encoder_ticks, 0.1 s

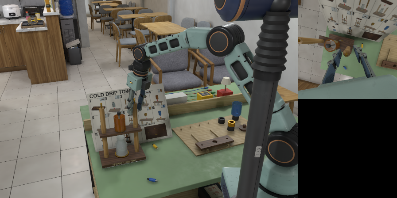R joints -50 34 2 76 -3 55 4, 428 500 263, 16 19 -97, 76 -65 0, 48. Torso joints 330. Base. Camera -659 359 805, 91 6 -41, 6 -100 -2
1477,2437,2076,2916,2018,2677,2090,48,330,0,0,2048

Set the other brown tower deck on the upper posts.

1477,2427,2077,2916,2019,2687,2090,48,330,0,0,2048
